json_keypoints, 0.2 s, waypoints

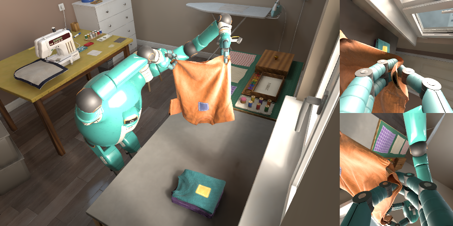R 372 126 506, 8 86 -50, -46 48 75, 0, tips 0 -5 146, 12 4 148, -12 4 147. L 599 225 505, 36 -75 -55, 18 -53 83, 0, tips 0 7 146, 12 -5 148, -12 -4 147. Base. Camera 936 -832 1066, -42 66 -62, 86 50 -5
{"right": {"points": [362.8, 22.8, 566.3, 377.0, 121.2, 498.5, 367.9, 130.8, 513.5], "thumb": [0.0, -5.0, 145.6], "index": [11.5, 3.8, 147.8], "middle": [-11.5, 3.6, 147.1]}, "left": {"points": [556.0, 315.2, 572.0, 600.4, 219.6, 513.8, 596.8, 230.1, 497.2], "thumb": [0.0, 6.6, 146.0], "index": [11.5, -5.1, 147.8], "middle": [-11.5, -3.6, 147.2]}, "base": [0.0, 0.0, 0.000]}

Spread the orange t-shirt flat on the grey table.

{"right": {"points": [362.8, 22.7, 566.4, 377.0, 121.2, 498.5, 367.8, 130.8, 513.5], "thumb": [0.0, 18.4, 132.1], "index": [11.5, -16.9, 136.4], "middle": [-11.5, -14.4, 137.2]}, "left": {"points": [556.0, 315.2, 572.0, 600.4, 219.6, 513.9, 596.8, 230.1, 497.2], "thumb": [0.0, -17.3, 131.5], "index": [11.5, 15.7, 136.9], "middle": [-11.5, 15.5, 136.6]}, "base": [-0.1, 0.0, 0.000]}
